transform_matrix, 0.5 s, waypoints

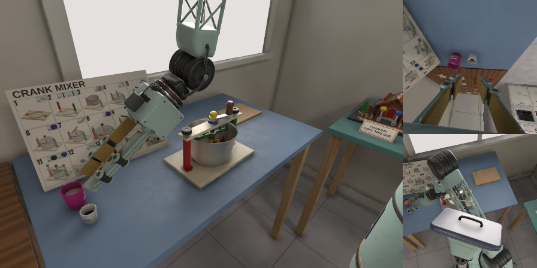R 453 661 139, -13 78 -62, -99 -16 0, 50. Base. Camera -10 607 488, 78 -37 -51, -41 -91 3
matrix: 0.098 -0.987 -0.126 0.453 -0.611 -0.159 0.776 0.661 -0.786 0.001 -0.619 0.139; gripper: 0.050
base: 0.000 0.000 0.000

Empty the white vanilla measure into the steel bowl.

matrix: 0.096 -0.989 -0.116 0.445 -0.617 -0.151 0.772 0.686 -0.781 -0.002 -0.625 0.086
